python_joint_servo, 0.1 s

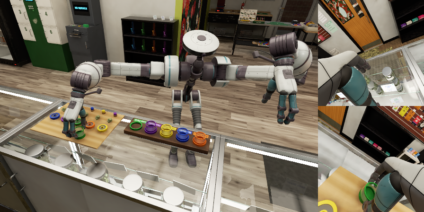R joints -10 97 60 91 78 -71 27, 718 -688 47, -1 0 -100, 94 -33 -1, 49, tips 21 21 153, 30 91 155, 6 90 155. L joints 146 39 -73 87 76 -95 45, 832 172 264, 0 0 -100, -100 0 0, 119, tips 21 14 152, 30 -130 154, 6 -130 154. Torso joints 281. Base. Camera 1462 -301 678, -84 2 -54, 1 100 2
right.servo_j([-0.178, 1.686, 1.047, 1.584, 1.369, -1.231, 0.470])
right.gripper.move(0.049)
right.move_thumb(0.021, 0.021, 0.153)
right.move_index(0.030, 0.091, 0.155)
right.move_middle(0.006, 0.090, 0.155)
left.servo_j([2.547, 0.674, -1.277, 1.512, 1.332, -1.657, 0.793])
left.gripper.move(0.119)
left.move_thumb(0.021, 0.014, 0.152)
left.move_index(0.030, -0.130, 0.154)
left.move_middle(0.006, -0.130, 0.154)
torso.move(0.281)
base.move(0.000, 0.000, 0.000)

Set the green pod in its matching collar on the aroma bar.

right.servo_j([-0.176, 1.687, 1.048, 1.582, 1.370, -1.234, 0.469])
right.gripper.move(0.034)
right.move_thumb(0.021, 0.024, 0.153)
right.move_index(0.030, 0.088, 0.155)
right.move_middle(0.005, 0.089, 0.154)
